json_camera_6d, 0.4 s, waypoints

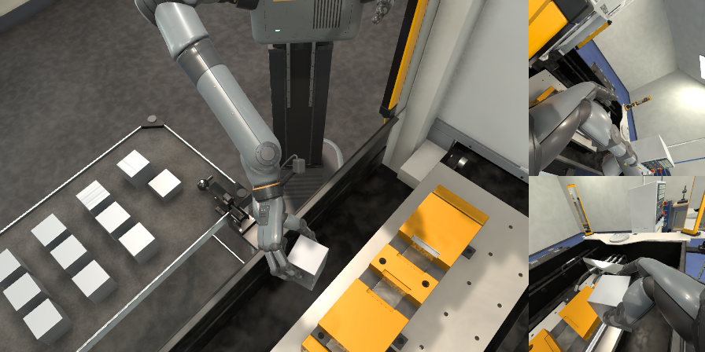R 80 162 907, 68 64 36, -49 76 -43, 57, tips 17 11 124, 27 85 124, 6 85 124, -14 43 57. L 167 -344 829, -51 72 -48, -85 -52 12, 96, tips 17 13 122, 29 -106 124, 6 -107 125, -18 -107 121. Camera 1987, -5 -53 -85
{"right": {"position": [0.080, 0.162, 0.907], "rotation": [0.547, -0.114, -0.830, -0.490, 0.760, -0.427], "gripper": 0.057, "thumb": [0.017, 0.011, 0.124], "index": [0.027, 0.085, 0.124], "middle": [0.006, 0.085, 0.124], "ring": [-0.014, 0.043, 0.057]}, "left": {"position": [0.167, -0.344, 0.829], "rotation": [0.163, -0.467, -0.869, -0.846, -0.519, 0.120], "gripper": 0.096, "thumb": [0.017, 0.013, 0.122], "index": [0.029, -0.106, 0.124], "middle": [0.006, -0.107, 0.125], "ring": [-0.018, -0.107, 0.121]}}

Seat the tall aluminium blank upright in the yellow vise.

{"right": {"position": [0.242, 0.187, 0.898], "rotation": [0.466, -0.018, -0.885, -0.666, 0.651, -0.364], "gripper": 0.042, "thumb": [0.022, 0.043, 0.117], "index": [0.026, 0.069, 0.123], "middle": [0.006, 0.070, 0.121], "ring": [-0.013, 0.043, 0.057]}, "left": {"position": [0.167, -0.346, 0.830], "rotation": [0.163, -0.468, -0.869, -0.845, -0.520, 0.122], "gripper": 0.096, "thumb": [0.017, 0.013, 0.122], "index": [0.029, -0.106, 0.124], "middle": [0.006, -0.107, 0.125], "ring": [-0.018, -0.107, 0.121]}}
